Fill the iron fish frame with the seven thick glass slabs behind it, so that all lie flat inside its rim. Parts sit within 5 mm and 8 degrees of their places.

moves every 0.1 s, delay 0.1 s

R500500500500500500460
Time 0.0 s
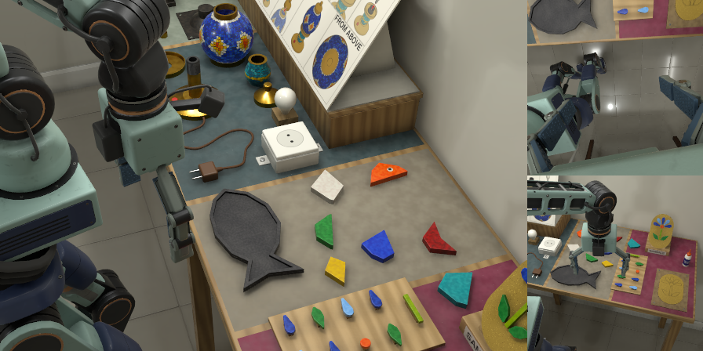C545 R466671404499600499551500414138e389580441

R503502501500500500460
R507505504500500500460
R515510509500499500460
R523516514500499500460
R528518516500499500463
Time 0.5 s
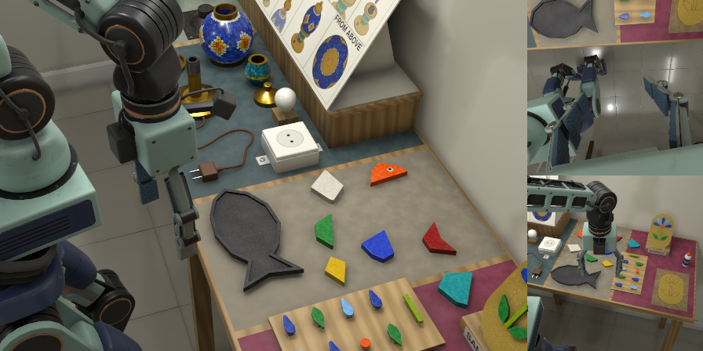C545 R470674406499600500552500414092e393578442

R528518516
R526516514
R527516514e556500551
R536522519500499499500e561508549
R545532523e563516538
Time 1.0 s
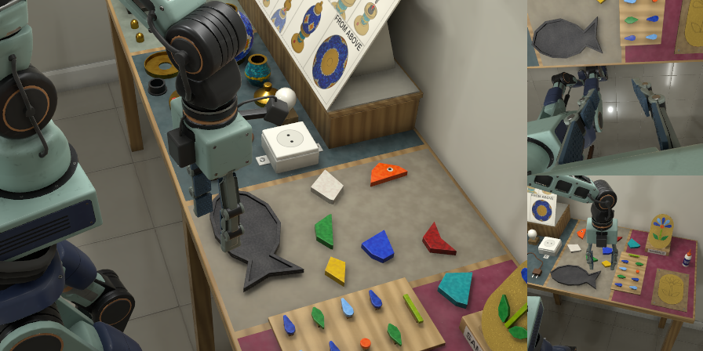C545 R486684415499600500552500415062e420576460

R550538527500498500500
R550538528
R550538529500498499500
R551538529
R551537529500499498500e541531515
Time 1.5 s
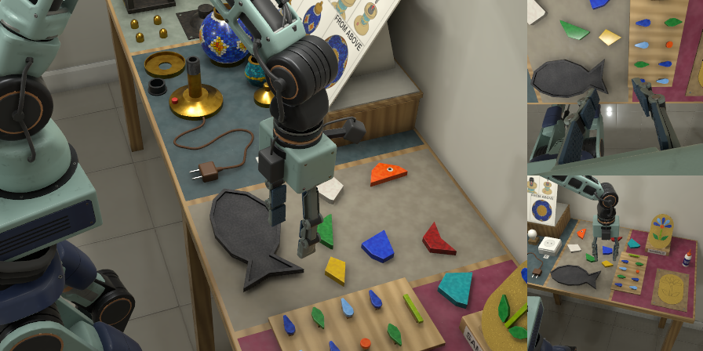C545 R513704429498600499555501417062e453588476

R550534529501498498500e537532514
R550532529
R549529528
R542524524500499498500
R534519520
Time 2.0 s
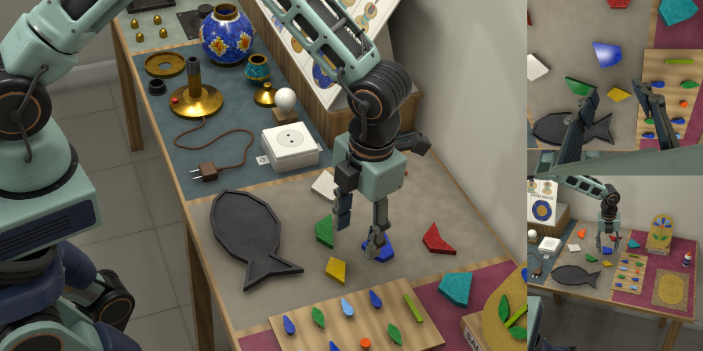C545 R540722444498600500557501418062e474607482

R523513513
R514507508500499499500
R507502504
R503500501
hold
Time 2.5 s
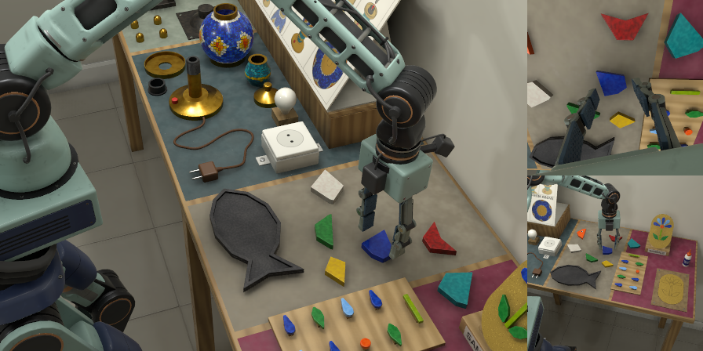C545 R549728449499600499559500419062e481616484

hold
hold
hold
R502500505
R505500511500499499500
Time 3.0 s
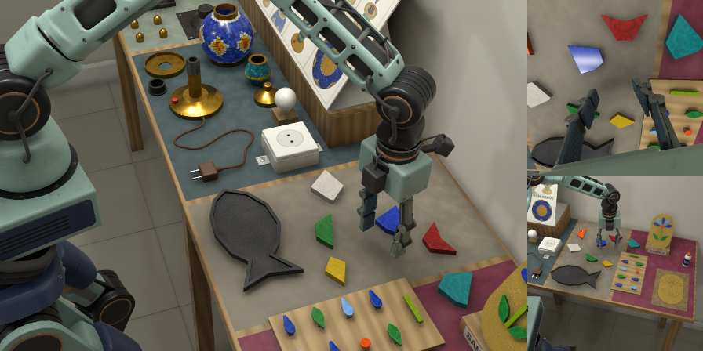C545 R549727449500600499559500419062e480616483

R508500517500497499500e500505509
R510500521500496500500
R511500523500496500500
R512501523500497499500
R509505518500498499500
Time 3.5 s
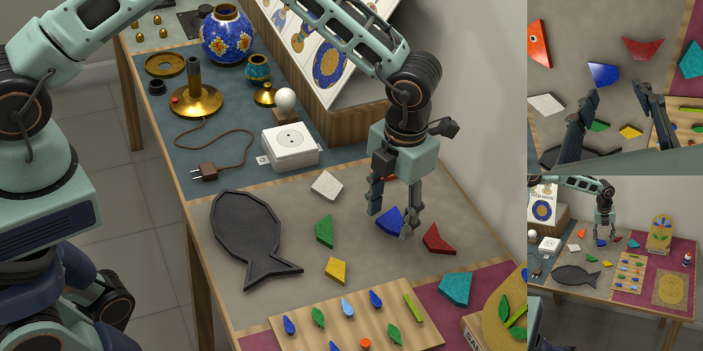C545 R555727461501600499564499423062e481619488

R506510513500498500500
R503511506
R501510502
R500508500
R500505500
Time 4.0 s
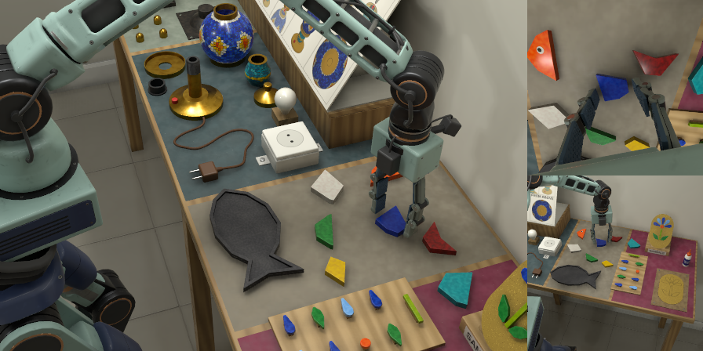C545 R557732464501600499565499424062e482622489

hold
hold
R500500500500500500460
R500501500500500500460
R500500500500500500460
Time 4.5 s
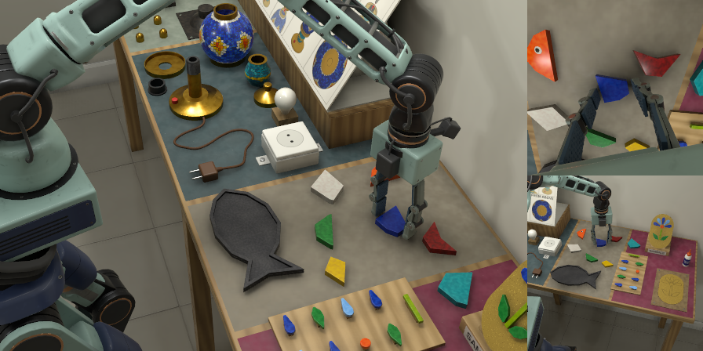C545 R557733464501600499565499424054e483623489

R500500500500500500460
R500500500500500500490
R500500500500500499490
R500500500500500499490
hold
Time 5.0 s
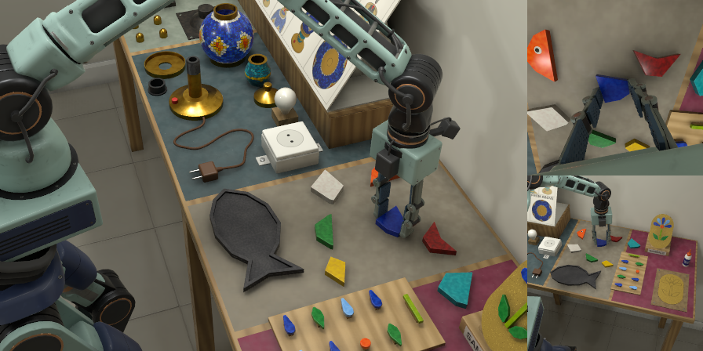C545 R557733464502600499565498424048e482622489

hold
hold
hold
R500492500
R500484500
R498477500501502500500
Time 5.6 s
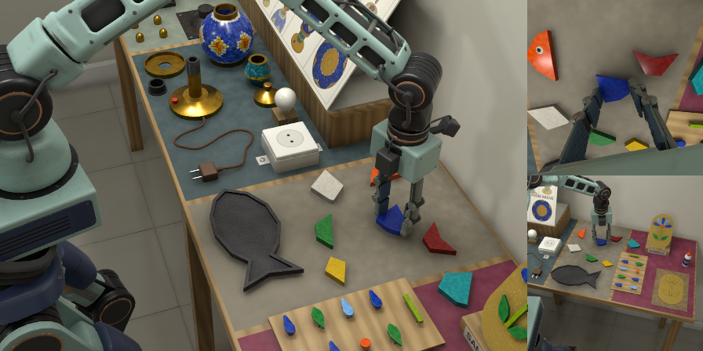C545 R557730464502600499565498424048e481620489

R496477500501505501500e492490503
R492485500500510501500
R488495502500514501500
R484499502500519500500
R480500501500523500500
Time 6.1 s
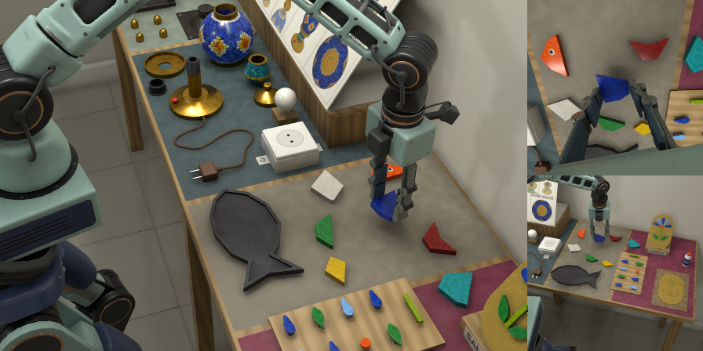C545 R553723465501600500551499414048e478616491

R478500502500527501500
R478500501500531501500
R478500501500534501500e488496516
R478499502500536501500e488498518
R477500502500539501500e488499517
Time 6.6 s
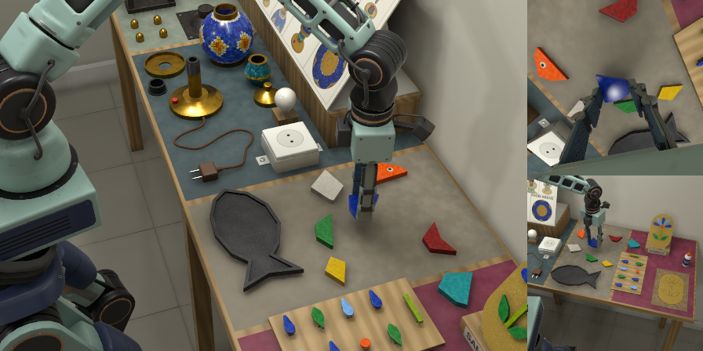C545 R541723465501600500496500400048e471612498

R478500501500539501500e487499516
R478500501500541501500e487500516
R478500502500543501500e487501517
R478500502500543500500e487502517
R478500502501544500500e487503518
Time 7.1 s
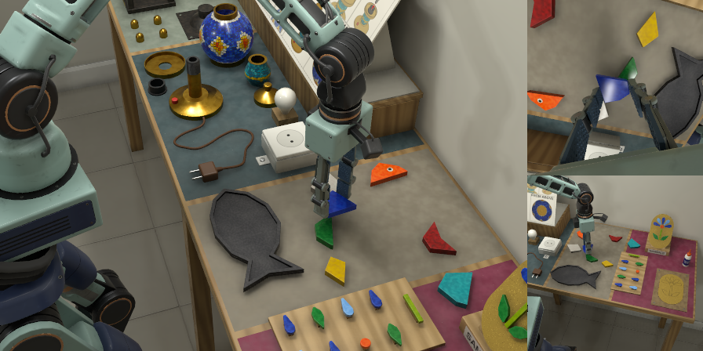C545 R529723467501600499427500432048e464612507

R478500501501543501500
R478500501500543501500
R478500501500542501500
R477500502500542500500e486506518
R478500502500540500500e486507518
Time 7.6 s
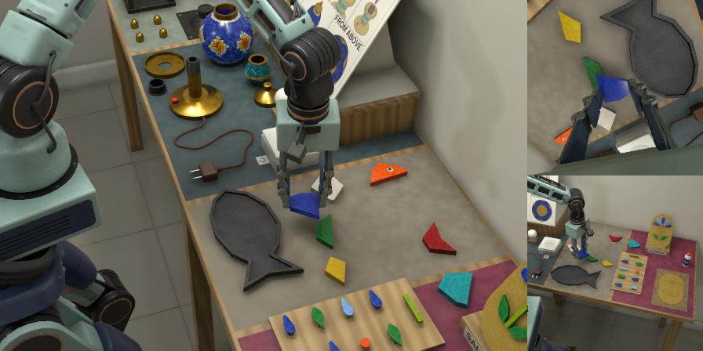C545 R517723468501600500400501506048e457613516

R478500502500537501500e487507515
R478500501500535501500e487506513
R478500501500532501500e486505513
R478500502500528501500e486504512
R479500502500525501500e487503511
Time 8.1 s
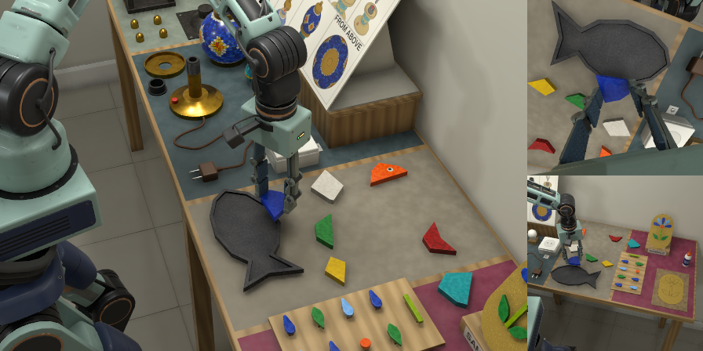C545 R505723469501600500425501566048e449616524

R483502501500521500500e489503509
R486504501500516500500e493504507
R490505500500511500500
R494504500500507501500
R497503500500503501500
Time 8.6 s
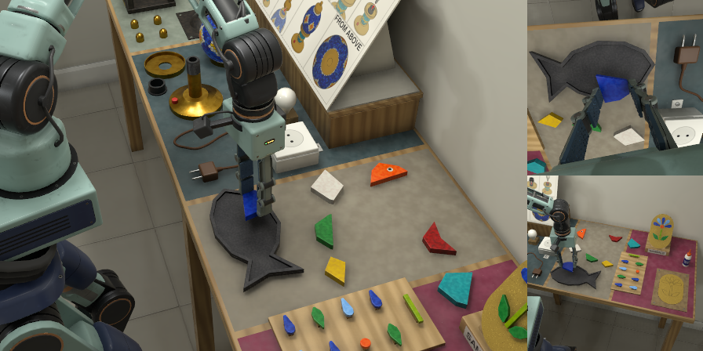C545 R497725470501600500449500586048e444617529

R499501500500501500500
R500500500
hold
hold
R501503502
R503506504
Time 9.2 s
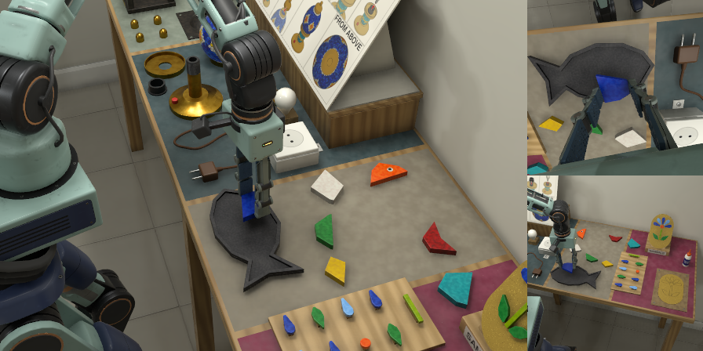C545 R496726470500600500451500587048e444618529

R502508504500500501500
R501508502
R500507500
R500506499
R500504500
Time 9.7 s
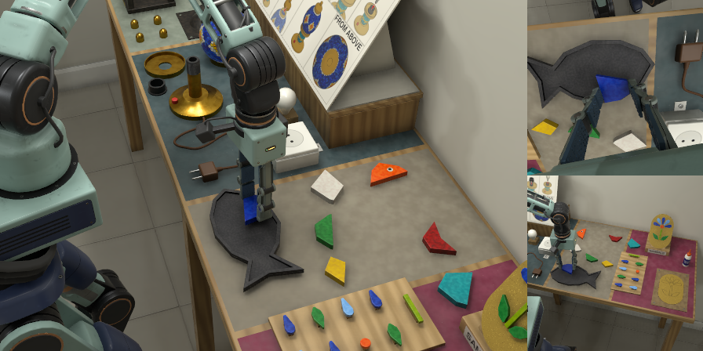C545 R497729471499600500451500587048e446620530

R501503501
hold
hold
R500500500500500499510
R500500500500500500507
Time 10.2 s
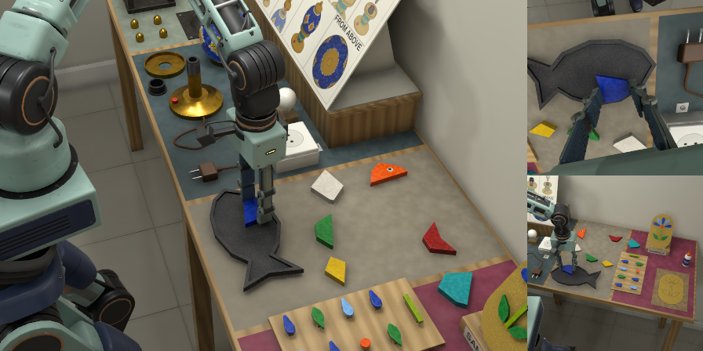C545 R497731471499600500451500587048e447621530

hold
hold
hold
hold
R500492500
R501485500500499500489
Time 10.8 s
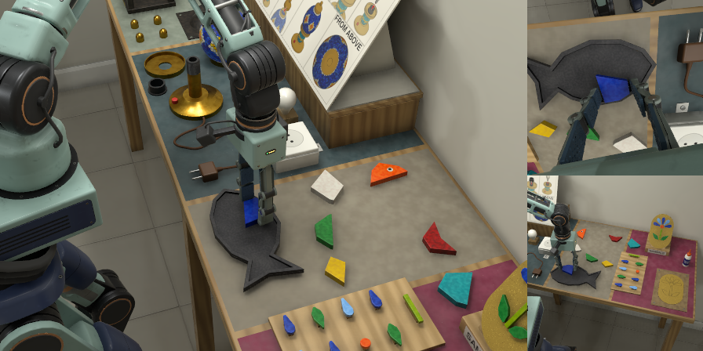C545 R497731471499600500451500587055e447621530

R506486499500494499500
R513492496500487500500e507497494
R522497493500478500500e517499489
R530500491501470500500e524499484
R536500489501463500500e528499480
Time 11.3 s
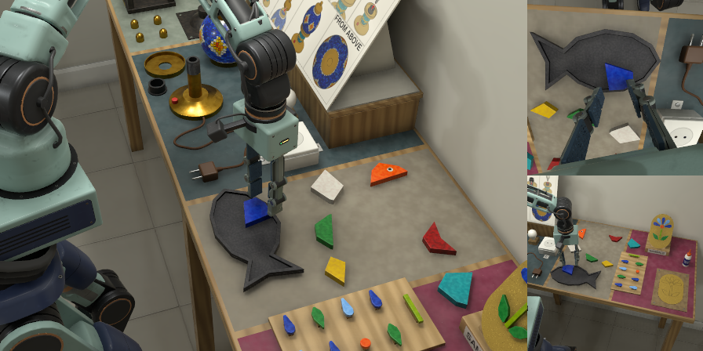C545 R505725469500600500430500572044e452618524

R538501488500461499500
R537503489500463499500
R532505490500467499500
R524506493500474499500
R516505496500483499500
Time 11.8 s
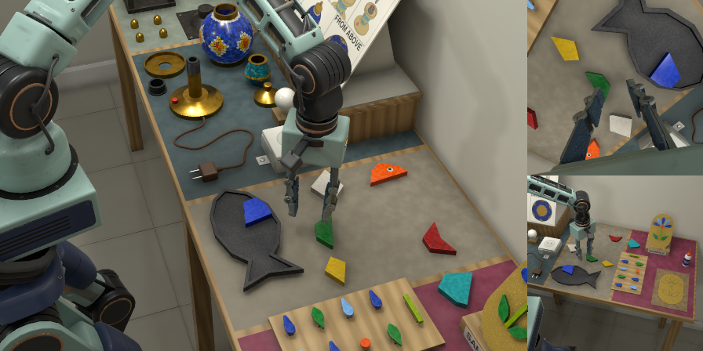C545 R523727463499600500401499514044e465619513

R508503498500491499500
R503501499
hold
R500500500
hold
hold
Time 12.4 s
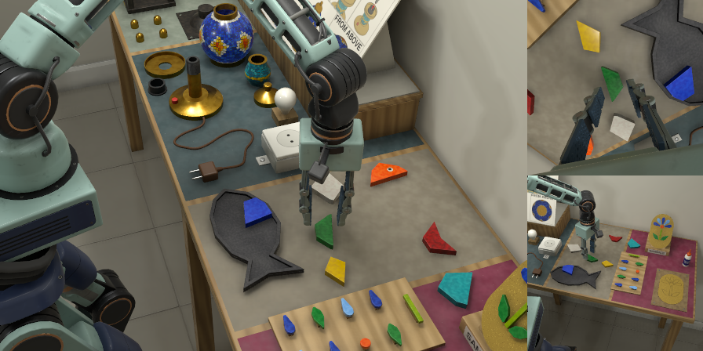C545 R526728462500600500400500502044e467619512

R500504499e502505502
R500509498
R500511498
R500509499
R500507500
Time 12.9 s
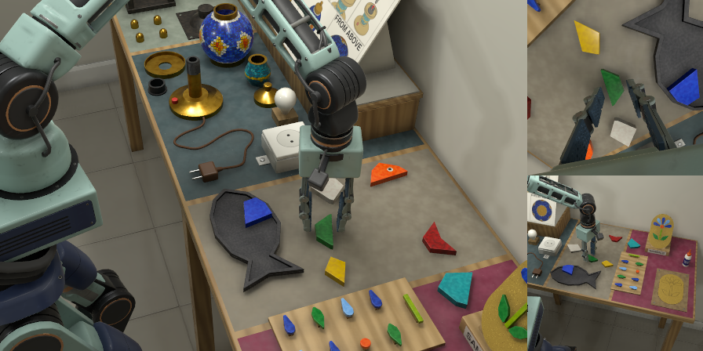C545 R526732461500600500400500502044e468621512

R500505500
hold
hold
R500500500500500500460
R500500500500500500460
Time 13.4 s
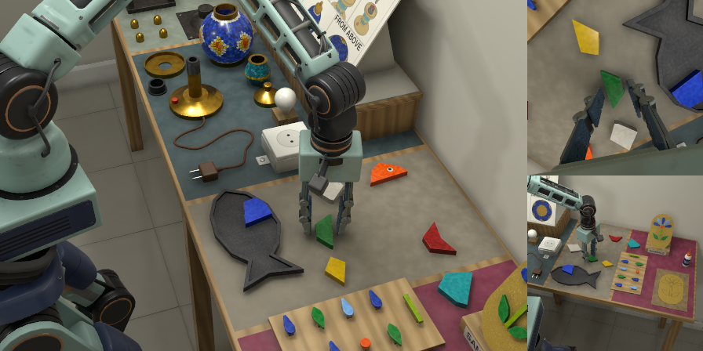C545 R526733461500600500400500502044e469622512

R500500500500500500460
R500500500500500500466
hold
hold
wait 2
R500492500
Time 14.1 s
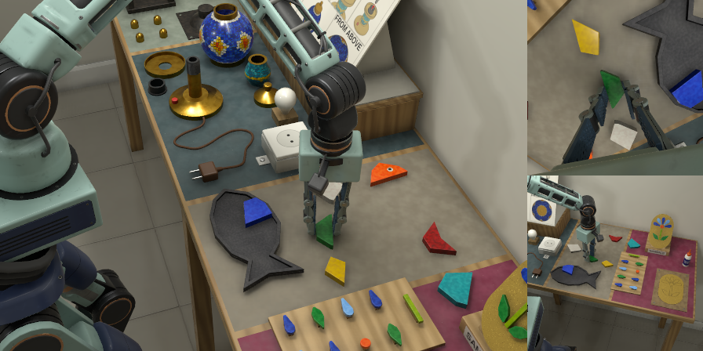C545 R526733461500600500400500502029e469622512

R499483500
R498478500500497500500
R496478499500492500500
R493486496500486500500e493488498
R489495494500480500500
